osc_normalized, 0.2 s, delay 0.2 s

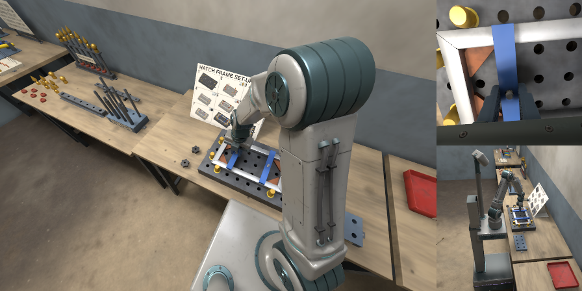R 373 279 91, 0 0 -100, 0 -100 0, 25. Base. Head 26 56. Camera -13 182 725, 50 25 -83, 44 -90 0

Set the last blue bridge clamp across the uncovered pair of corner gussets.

[0.000, 0.000, 0.000, 0.000, 0.000, 0.000, 0.99, 0.000, 0.000, 0.000, 0.000, 0.000]
